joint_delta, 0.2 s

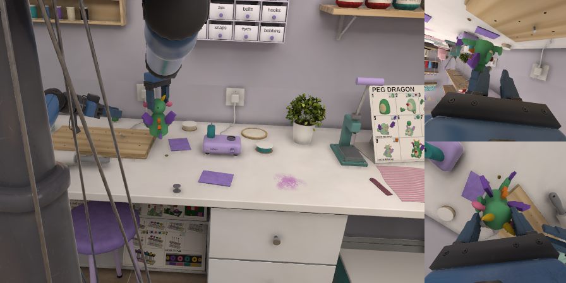R joints -26 57 38 0 -96 -43, 658 66 185, -2 0 -100, -93 37 2, 65. L joints 19 1 100 62 -68 -66, 577 198 162, 69 -62 -36, 66 75 -3, 26. Torso joints 676. Base. Camera -530 -437 626, 88 21 -42, 25 -97 4

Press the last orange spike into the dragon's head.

R491499508499489659460 L545530516366394611503 B500500500
